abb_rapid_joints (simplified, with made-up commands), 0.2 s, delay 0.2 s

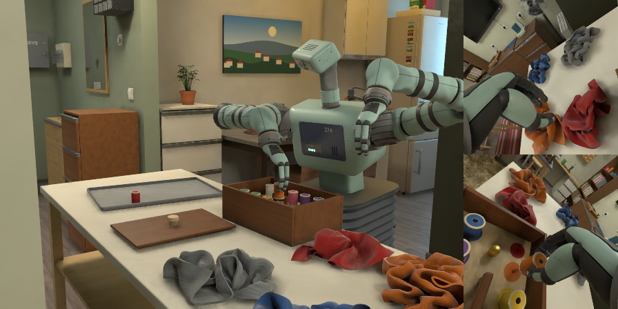R joints 108 23 -71 75 102 -67 36, 548 156 135, 0 0 -100, 50 86 0, 21, tips 13 23 104, 18 56 105, 4 57 105. L joints 111 102 -75 110 113 -94 79, 520 388 261, 0 0 -100, -96 -28 0, 21, tips 12 -23 104, 18 -56 105, 3 -56 105. Torso joints 162. Base. Camera 1515 948 442, -69 -70 -17, -71 70 0
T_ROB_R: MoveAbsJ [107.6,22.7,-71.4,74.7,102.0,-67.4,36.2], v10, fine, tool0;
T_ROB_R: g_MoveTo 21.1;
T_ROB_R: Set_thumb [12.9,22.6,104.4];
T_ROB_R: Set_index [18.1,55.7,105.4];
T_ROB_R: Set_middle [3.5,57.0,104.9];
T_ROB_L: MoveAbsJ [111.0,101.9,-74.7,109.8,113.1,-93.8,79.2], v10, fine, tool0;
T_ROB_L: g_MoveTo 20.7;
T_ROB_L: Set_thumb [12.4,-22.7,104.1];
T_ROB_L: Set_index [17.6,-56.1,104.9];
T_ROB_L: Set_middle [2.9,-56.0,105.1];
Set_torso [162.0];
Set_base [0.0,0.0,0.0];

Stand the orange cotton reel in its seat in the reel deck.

T_ROB_R: MoveAbsJ [106.1,21.6,-72.3,74.4,99.3,-65.2,36.1], v30, fine, tool0;
T_ROB_R: g_MoveTo 6.7;
T_ROB_R: Set_thumb [13.7,36.2,100.6];
T_ROB_R: Set_index [17.6,46.9,102.7];
T_ROB_R: Set_middle [4.0,52.8,103.2];
T_ROB_L: MoveAbsJ [110.9,101.9,-74.8,109.7,113.1,-93.7,79.1], v10, fine, tool0;
T_ROB_L: g_MoveTo 21.0;
T_ROB_L: Set_thumb [12.8,-23.1,104.0];
